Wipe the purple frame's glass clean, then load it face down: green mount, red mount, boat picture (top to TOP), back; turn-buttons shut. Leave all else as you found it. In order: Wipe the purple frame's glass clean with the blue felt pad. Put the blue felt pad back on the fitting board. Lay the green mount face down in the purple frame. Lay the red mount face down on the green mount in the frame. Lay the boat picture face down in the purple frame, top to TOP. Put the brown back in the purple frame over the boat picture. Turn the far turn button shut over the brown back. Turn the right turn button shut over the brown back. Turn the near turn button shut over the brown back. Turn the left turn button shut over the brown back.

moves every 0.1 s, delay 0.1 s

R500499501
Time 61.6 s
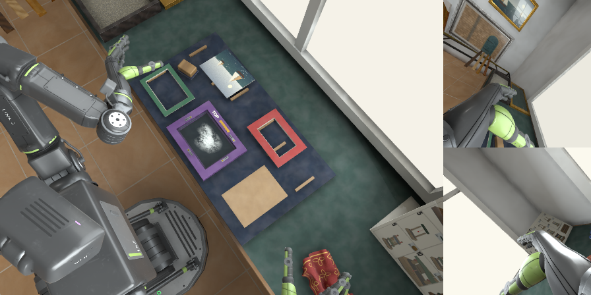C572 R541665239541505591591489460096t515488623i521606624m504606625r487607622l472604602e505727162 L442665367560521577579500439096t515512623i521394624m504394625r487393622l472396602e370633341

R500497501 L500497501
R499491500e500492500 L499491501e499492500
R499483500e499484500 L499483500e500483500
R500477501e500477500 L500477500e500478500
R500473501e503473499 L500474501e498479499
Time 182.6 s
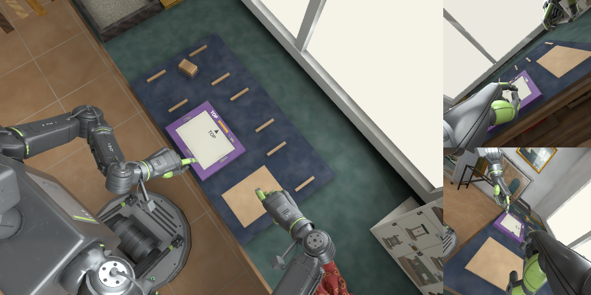C572 R525731277484596522444472578031t516515607i516578608m506544574r490540566l479539560e502684192 L461737306517598510418520447000t533422594i529390621m505460564r490462558l478462554e386724343

R499513500 L536500495495510501500
R498514499 L540501495495512501500
R497515499 L541502495496513500500e519482502
R497513499 L537508495496511500500e518475508
R498512499 L530514496496509500500e516476507
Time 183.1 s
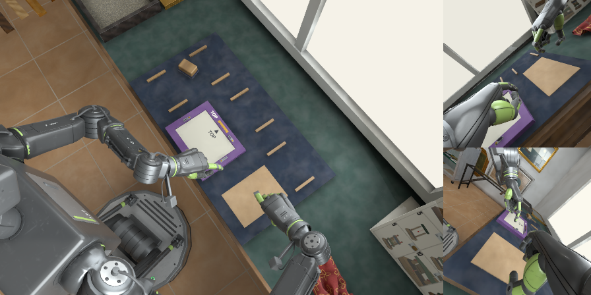C572 R525739277484596522444472578031t516515607i516578608m506544574r490540566l479539560e502686193 L480738304515599500409514462000t533422594i529390621m505460564r490462558l478462554e393719342

R498510499 L523514497497507500500e512481505
R498507499 L516512498497505500500e510485503
R498503499 L508506499e505491502
hold
hold
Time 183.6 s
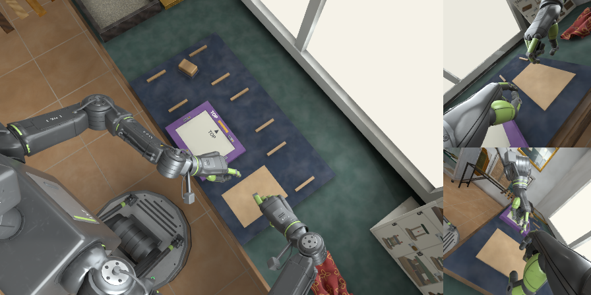C572 R524744276484596522444472578031t516515607i516578608m506544574r490540566l479539560e502688193 L492745302514599494405512472000t533422594i529390621m505460564r490462558l478462554e399710345

hold
hold
hold
R498508502 L498509500e501498501
R498517504 L498518499e501497502
R498518503 L498518500
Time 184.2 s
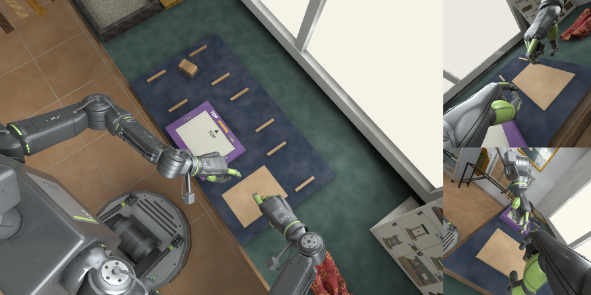C572 R524745277484596523444472578031t516515607i516578608m506544574r490540566l479539560e502688194 L492747302514599494405512472000t533422594i529390621m505460564r490462558l478462554e399710345

R498513502 L498512500
R498509501 L498509500
R499506500 L498507500
R499505500 L498506500
R498505500 L499505500
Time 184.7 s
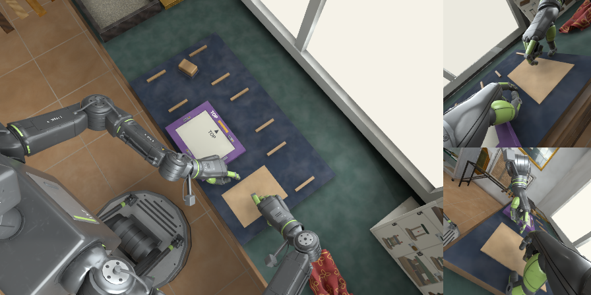C572 R524753278484596522444472578031t516515607i516578608m506544574r490540566l479539560e502692196 L492754302514599494405512473000t533422594i529390621m505460564r490462558l478462554e398711345

hold
R499503500
Rt501500500 L499503500i499502501
hold
R498502501t501499500
R497501502 L501500498i500502502
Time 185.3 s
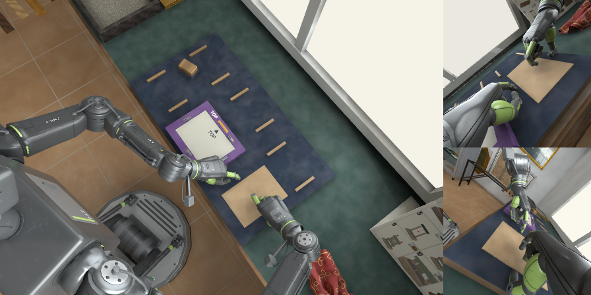C572 R524754278485596522444473578030t515516607i516578608m506544574r490540566l479539560e502693196 L492755301516599494405514473000t533422594i529389621m505460564r490462558l478462554e398712345

R496500503 L502497495
R494500505t501499500 L501499495i500502501
R494500506t501500500 L500502498i500503501
R494500505 L498502499i501503501
R495500504 Li501502500e503497499
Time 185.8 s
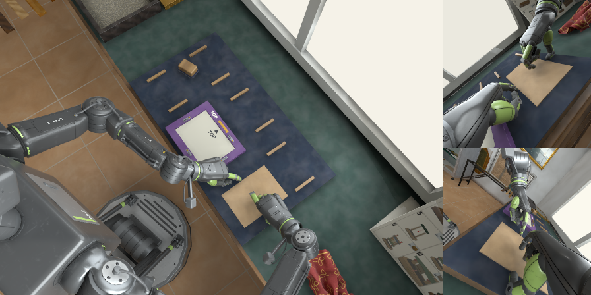C572 R523754280485596522444473579031t516515607i516578608m506544574r490540566l479539560e502693196 L493754300515599494405513472000t533422594i528389622m505460564r490462558l478462554e399712344

R496498502
R497495501 Li502502500
R497491501 Li502503501
R497488502t500501499
R497486502t500502499
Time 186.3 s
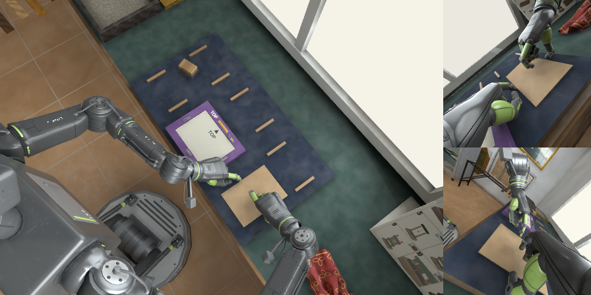C572 R522751280484596522444473578032t517514607i516578608m506544574r490540566l479539560e502692196 L492754300515599494405513472000t533422594i528389621m505460564r490462558l478462554e399711344

R496483503
R495480504503500500500
R494477506506501500500t499502499
R493476507507502500500
R492477508507502500500 Li503503502
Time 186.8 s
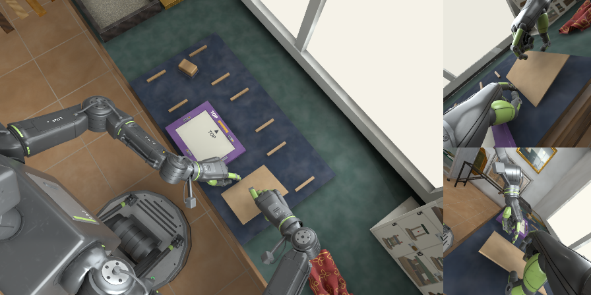C572 R521742282485595528445469578031t517515607i516578608m506544574r490540566l479539560e502689193 L492754300515599494405513472000t533422594i528390621m505460564r490462558l478462554e399711344

R490478510508502500500
R489478512510503500500
R488479514510503500500 Li503502500
R488481515510503501500 Li503502500
R488485514510503501500 L499501498500501501500i503502500
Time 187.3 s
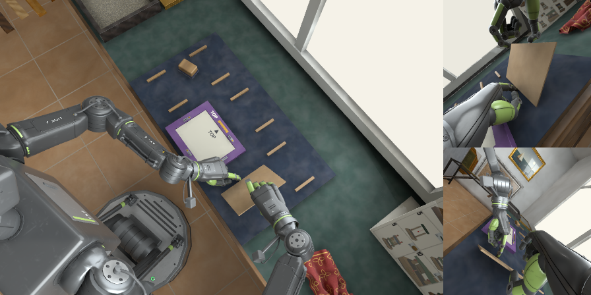C572 R517729288488589544450456574029t516517606i516578608m506544574r490540566l479539560e500683188 L492754301515599494405513472000t533422594i528390621m505460564r490462558l478462554e399711344

R489488513509503501500t500502500 Li503504501
R489493512507503500500t501504500i501497499r500500499
R490497511506502499500t501507499i501493498m500500497r500500497l500500497
R491501510503502499500t502511498i502487496l501500497
R491503511501502498500t502511497i502488496m500500497r500500497l501501497
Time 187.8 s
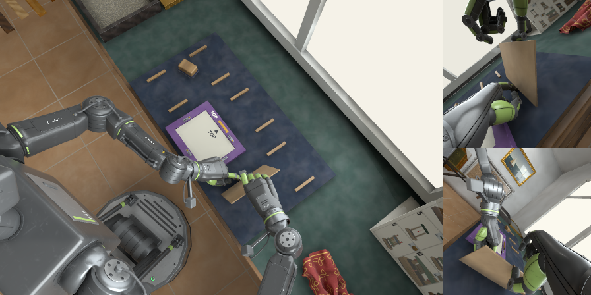C572 R513724294491583554453448571018t515525605i517573606m506544572r490540564l478539558e499682187 L492754301516599494405513471000t533422594i529390621m505460564r490462558l478462554e399711344

R492505510499502496500t502509498i502489497m500500497r500500497l501501498
R494504508498502495500t502506499m500500497r500500497l501500498
R495502506496501494500t501507498i500493499m500500497r500500497l500500498
R495502505494501493500t500495504i499503505m500500505r500500505l500499504e503496504
R496501503494501494500t499494503i499501504r500500505
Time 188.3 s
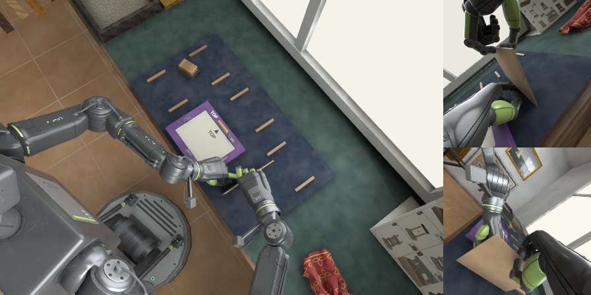C572 R510727298500586550451456575000t518539602i519558603m507544568r490540560l479540554e500683188 L492754301516599494405513472000t533422594i530390621m505460564r490462558l478462554e399711344

R498500502494501494500t499495503i499503503r500500505 L498499499i500503501
R498500500494500495500t500501500i500498500r500500501 L496488502
R500499498496500497500t500503501i500496501r500500501l500500501 L493476506
R500499498498500498500t500501500i500500501 L493470508i499499500e502480514
R499500498t501504498i501496498m500500499r500500499l500500499 L493473507e502479513
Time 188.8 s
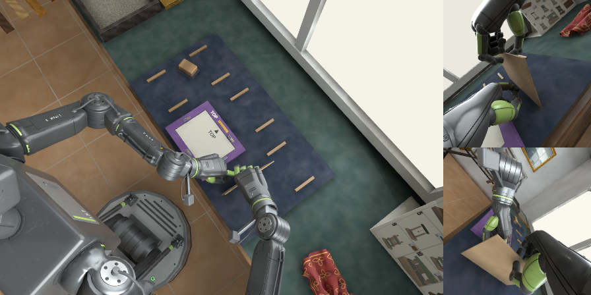C572 R511728298508590542448468579002t518535606i518559608m507544574r490540566l479539559e501682189 L491748302515599494405512472000t533422594i530393622m505460564r490462558l478462554e399709346

Rt500503500i501495500m500500501r499500500l501500500 L495483504i499498499
R498498500r500500501
Rt499502501i500496501r500500501l500500501
Rt500502501i500496500
R499499501t500499501i500499500
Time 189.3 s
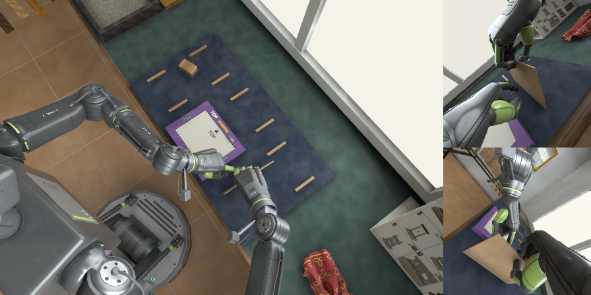C572 R511728298508591542448468579000t517538606i519554608m507543574r490540566l479539560e501681189 L490743304514599494405512472000t533422594i529391621m505460564r490462558l478462554e399704350

Rt501504497i501494496m500500498r500500498l500500499
Rt502511493i503489492m500500497r500500497l501500497
Rt502515490i503486490m500500497r500500497
Rm500500497r500500497l501501497
Rt502516490i503485490m500500497r500500497
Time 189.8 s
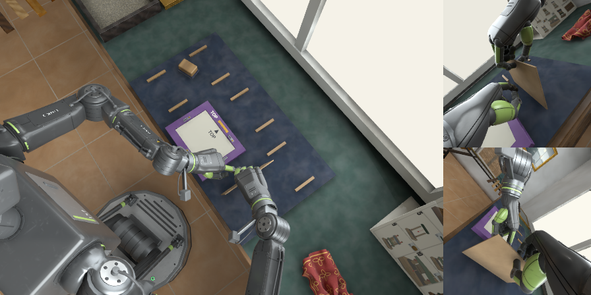C572 R511728298508591542448468579000t518538606i519552607m507544571r490540563l479539557e501682189 L490743304514599494405512472000t533422594i529391621m505460564r490462558l478462554e399704350

R498499499m500500497r500500497l501500498
R497499499m500500497r500500497l500500498
hold
Rm500500497r500501497l500500498
hold
Rt502517489m500500497l500501498
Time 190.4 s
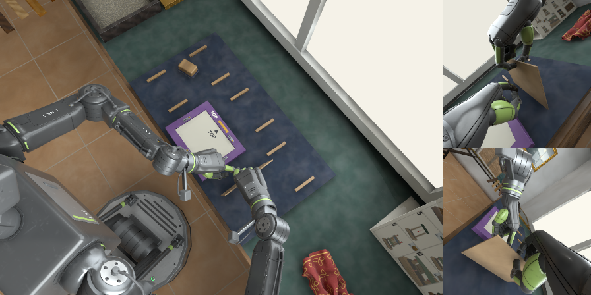C572 R510728298508591542448468579000t518538606i520552608m507544566r490540559l479540554e501681189 L490743304514599494405512472000t533422594i529391621m505460564r490462558l478462554e399704350

L496493501
Rm500501498r500501499 L490483502
L483478510
Rr499501499l500501499 L475480522
R498493500 L471483533
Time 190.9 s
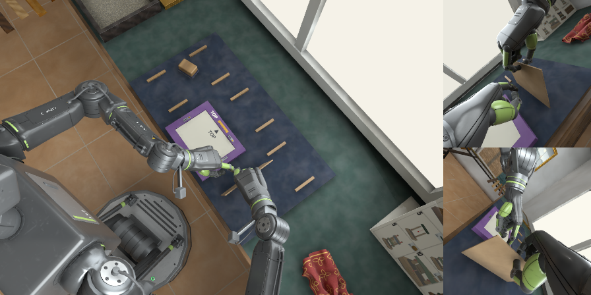C572 R511728298508591542448468579000t518538606i519552608m507545563r490541557l478541552e501681189 L486737305515599494405512472000t533422594i529391621m505460564r490462558l478462554e397702353

R498481501 L470487537e467491527
R497469503501503500500r500501499 L472490540e464489526
R492465506502507500500 L473492541
R487472510502512500500 L473493541
R483485514502515500500 L473494542
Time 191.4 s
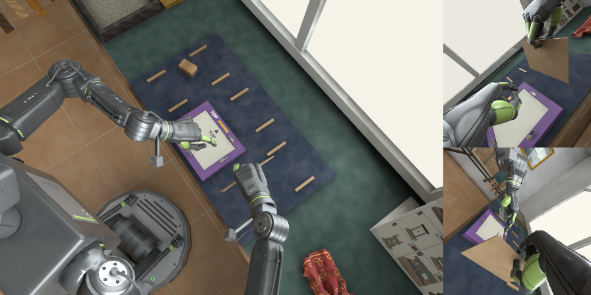C572 R509718299510590542452467581000t518538606i519552608m507545563r490542556l478542551e501678188 L471731326515599494405513472000t533422594i529391621m505460564r490462558l478462554e377697367

R482494516503516500500 L475494541
R482498515504516500500 L477494537
R482500514504515500500 L477493536e466488509
R482500515504515500500 L476493538e464486508
R481499517504517499500 L475494540
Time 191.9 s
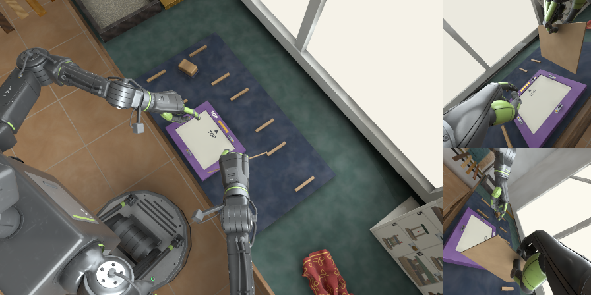C572 R500714308523588542479462590000t518538606i519552608m507545563r490543556l478542551e502682192 L457727350515599494405512472000t533422594i529391621m505460564r490462558l478462554e352691375

R481499518504518499500e505540531 L475494539499500500500
R482499518505519500500e503544537 L477494536
R483499517505519500500e500543543 L482495529
R482499517504518499500 L487496520
R482500516504518499500 L493497510
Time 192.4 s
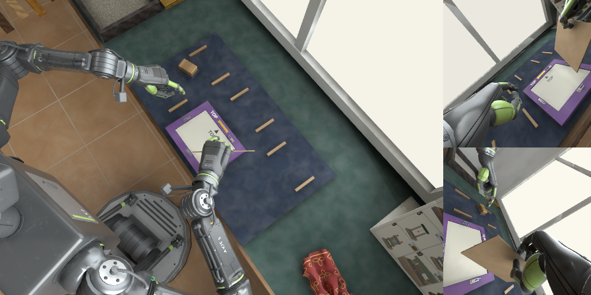C572 R490714318537584539509455589000t518538606i519552608m507545563r490543556l478542551e503704213 L445725369514599494405512472000t533422594i529391621m505460564r490462558l478462554e338687375

R482500516504518499500
R482500517503517499500
R482500517503517500500 L499499499
R481500517503518500500
R481500516503518499500
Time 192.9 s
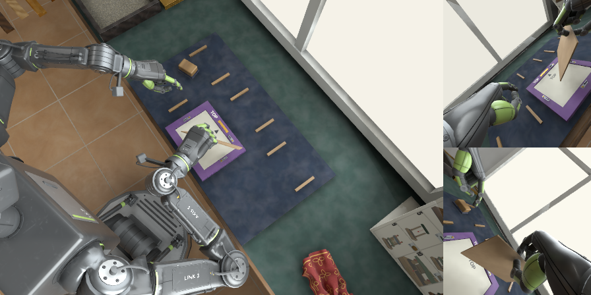C572 R482715326547582532535449579000t518538606i519552608m507545563r490543556l478542551e495719237 L444725371514599494405512472000t533422594i529391621m505460564r490462558l478462554e337687375

R482501516504517499500
R485505514504514500500e472512534
R490512508502509500500e475516514
R496517502500504499500e481517497
R500511499500501499500e491511494
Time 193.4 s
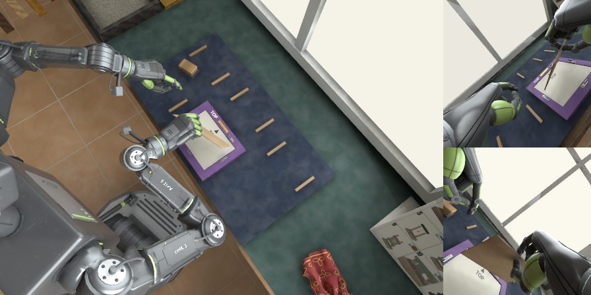C572 R474718334555581522555445564000t518538606i519552608m507545563r490543556l478542551e481727258 L444725371514599494405512472000t533422594i529391621m505460564r490462558l478462554e337687375

hold
hold
R500499499
hold
hold
R501499498 L500499498
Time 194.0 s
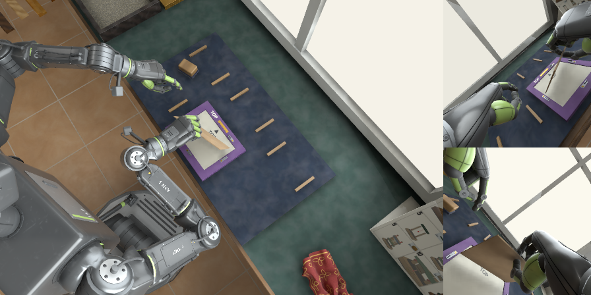C572 R474721334556580522555445563000t518538606i519552608m507545563r490543556l478542551e478730256 L444725371514599494405512472000t533422594i529391621m505460564r490462558l478462554e337687375

R501499497 L501499497
hold
hold
hold
R501503498502501499500
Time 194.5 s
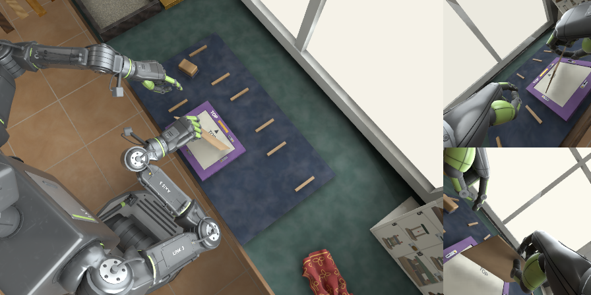C572 R474721333556580522555445563000t518538606i519552608m507545563r490543556l478542551e478730256 L444725371514599494405512472000t533422594i529391621m505460564r490462558l478462554e338687375

R502507498503501498500e495508490
R502508498e492510489
R501507499501500499500e493508492
R501506499e496505494
R501506500e497504497
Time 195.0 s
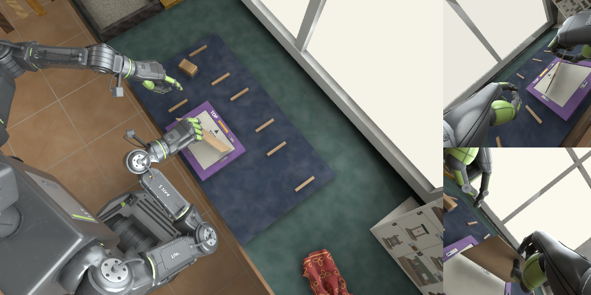C572 R475725333558578523554442561000t518538606i519552608m507545563r490543556l478542551e475734251 L444725371514599494405512472000t533422594i529391621m505460564r490462558l478462554e338687375

R503504503502505499500e489506503
R504502506503510497500e480508511
R503501508503512497500e480505515
R504501509504512497500
R504501508504511496500
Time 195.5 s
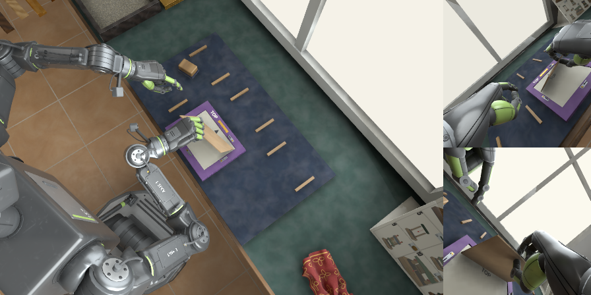C572 R477727337563575518560438550000t518538606i519552608m507545563r490543556l478542551e467737256 L444725371514599494405512472000t533422594i529391621m505460564r490462558l478462554e338687375

R503502507503510496500
R502501505502508497500
R502501503502505498500t503517488i503486491r500501500
R502501502501502499500
R502501500500501501500t502513491i502489493
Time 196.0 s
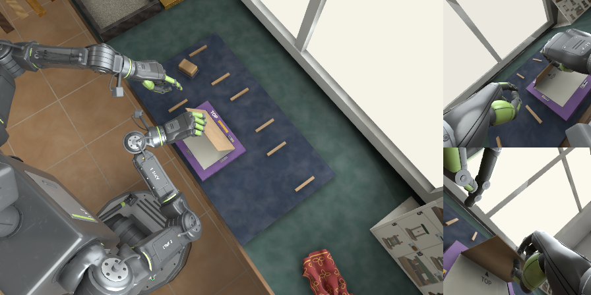C572 R478728340569571511563432538000t518538606i519552608m507545563r490543556l478542551e464736261 L444725371514599494405512472000t533422594i529391621m505460564r490462558l478462554e338687375

R501502499499499504500t501505498i501496498r500499500
R500503498499497507500t500499500i500501500
R498504497499496509500t501496500i500503500
R496506495498497509500t500498501i500501500 L500499499
R495507494498497509500t500497500i500502500
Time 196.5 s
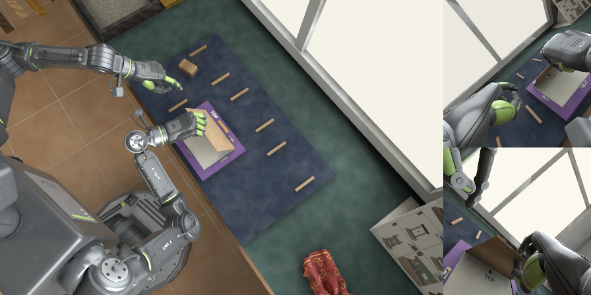C572 R477729340563577512568439541000t517537606i519554608m507545563r490542556l478542551e463737261 L444725371514599494405512472000t533422594i529391621m505460564r490462558l478462554e338687375

R494507494499497509500t500494500i499508500m500500502r500500501l500499501
R494509494499497509500t499489500i498513500m500499506r500499502
R495510494499497509500t500495500i499507500r500499506l501498505
R496511495499497509500t499491500i499509499m500500506r500499504l501499504
R496512496499497508500m499500506
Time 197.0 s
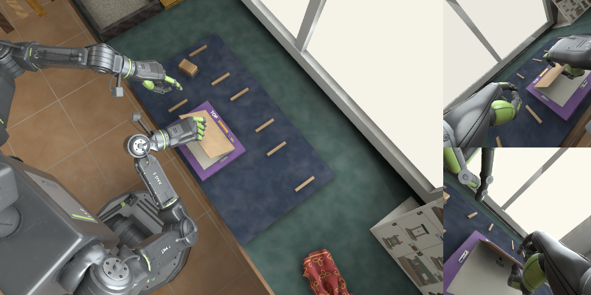C572 R474735337546588513575453547012t517527606i518565608m507544568r490541560l478540554e461740256 L444725371514599494405512472000t533422594i529391621m505460564r490462558l478462554e338687375

R497513496499497508500t499492501i499508500r500498503l500500502e501503493
R498513497499497509500t499495500i499506500r500498503
R499512498499497509500t499494502i499506500m500500501r500499503l500500502
R500512499499497509500t499495503i499506502
R501512500498496509500t499495504i499505503r500501501l500500502
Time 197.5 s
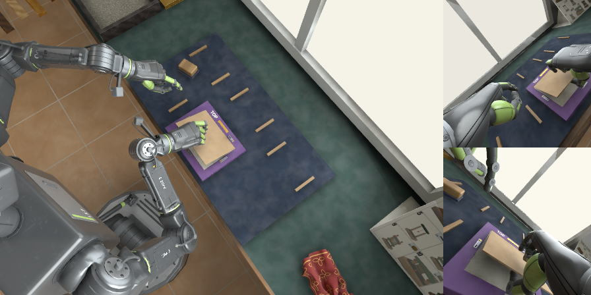C572 R472743336532594513578466552028t516517607i516575607m506544574r490539564l478539557e461741253 L444725371514599494405512472000t533422594i529391621m505460564r490462558l478462554e338687375

R502511500499497508500t500495506i499506507r500501501
R502507500499498507500t498495508r500501501l501500501
R502503500499498506500t500497505l501500501
R501499500t498499503r500500501
R500499498t498498502
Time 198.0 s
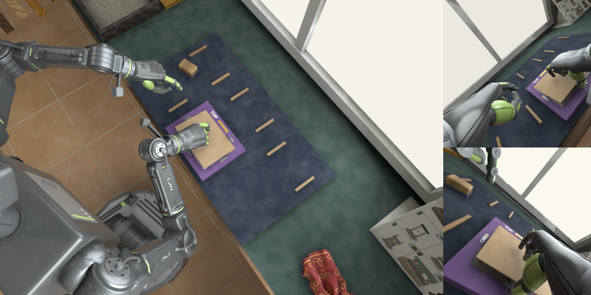C572 R472747337518598512580479557039t514509616i515583615m506544574r490540566l479539559e461742251 L444725371514599494405512472000t533422594i529391621m505460564r490462558l478462554e338687375

R496499496
R493500494t500497501
R491501492
R491502492t501496500
R493503494t501493499
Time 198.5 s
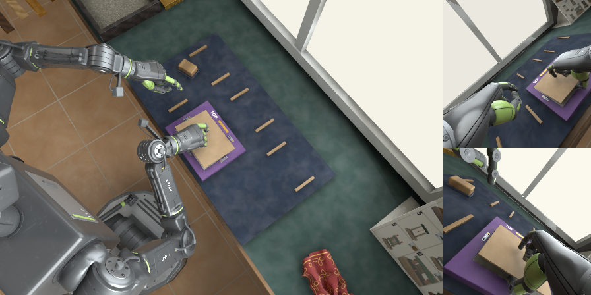C572 R470747336517598512580479557035t513513618i515583615m506544574r490540566l479539560e460742251 L444725371514599494405512472000t533422594i529391621m505460564r490462558l478462554e338687375

R497504497t501491499
R500504499t501488500
R502503500t501488500
R503503501t502488500
R502503501
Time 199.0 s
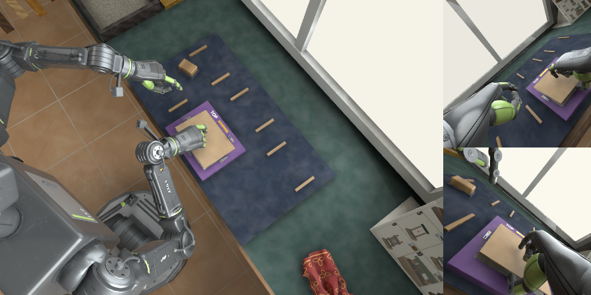C572 R470747335517598512580479557036t514513616i515583615m506544574r490540566l479539560e459743250 L444725371514599494405512472000t533422594i529391621m505460564r490462558l478462554e338687375

R500499499t502492499
R498494497t502494499
R495486495e503497504
R493480494t500501500
R492480494t499505499
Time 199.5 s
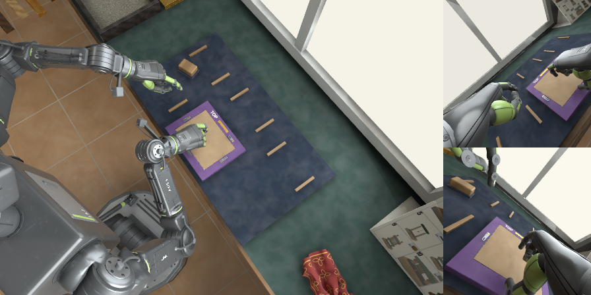C572 R469744335517598512579480557045t516504615i515583615m506544574r490540566l479539560e460742252 L444725371514599494405512472000t533422594i529391621m505460564r490462558l478462554e338687375

R493483494t499506499
R496490496
hold
hold
hold
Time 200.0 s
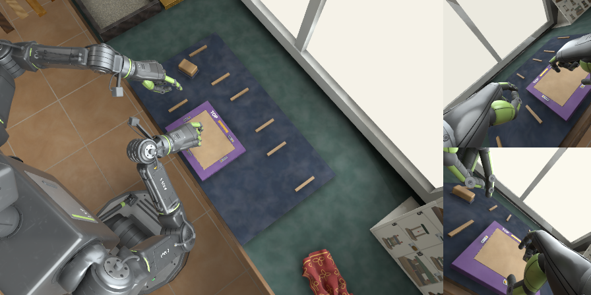C572 R466738333517598512580479557038t515510614i515583615m506544574r490540566l479539560e460741255 L444725371514599494405512472000t533422594i529391621m505460564r490462558l478462554e338687375

hold
hold
R500499498
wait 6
Rt505502502i500503501m500500501
Rt529516503i501515502m500499515r500499505l500499501
Rt549537494i504538497m498528546r498509534l499500516
Rt549556478i507546489m497581543r494552553l492521540
Rt524565465i508540481m499601511r493596528l483565535
